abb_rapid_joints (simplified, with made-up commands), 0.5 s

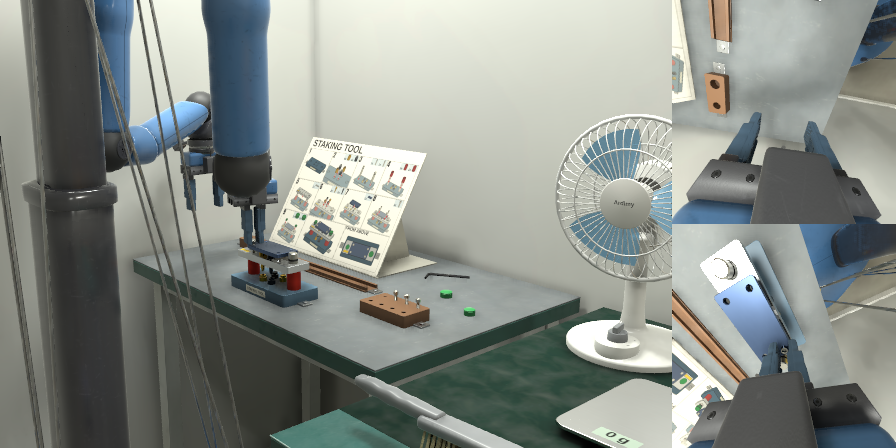R joints -54 -1 102 0 -101 160, 288 66 113, 0 0 -100, -96 28 0, 14. L joints 24 -14 120 0 -106 -114, 324 321 142, 0 0 -100, -100 0 0, 63. Torso joints 808. Base. Camera -602 -1268 511, 62 75 -23, 77 -64 0
T_ROB_R: MoveAbsJ [-53.5,-1.0,102.4,0.1,-101.2,159.6], v10, fine, tool0;
T_ROB_R: g_MoveTo 14.2;
T_ROB_L: MoveAbsJ [23.5,-13.6,120.0,0.1,-106.4,-113.7], v10, fine, tool0;
T_ROB_L: g_MoveTo 62.9;
Set_torso [808.5];
Set_base [0.0,0.0,0.0];

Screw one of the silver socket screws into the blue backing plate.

T_ROB_R: MoveAbsJ [-53.4,-0.8,102.2,0.2,-101.3,96.7], v10, fine, tool0;
Set_base [-0.1,0.1,0.0];
